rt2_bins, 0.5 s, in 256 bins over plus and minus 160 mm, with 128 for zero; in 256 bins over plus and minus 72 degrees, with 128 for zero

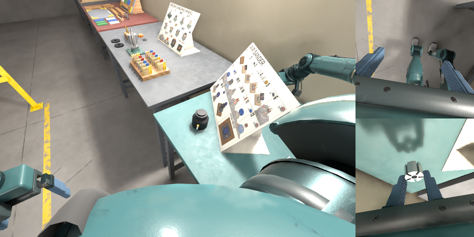R 387 -757 79, 45 -17 -88, 34 94 0, 33. L 319 200 153, -1 0 -100, 0 -100 0, 110. Base. Head -30 48. Camera 98 -39 527, 58 -33 -74, -50 -87 0

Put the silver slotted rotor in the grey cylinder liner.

0 128 128 128 128 128 128 255 128 128 128 128 128 128 0 112 144 108 128 128
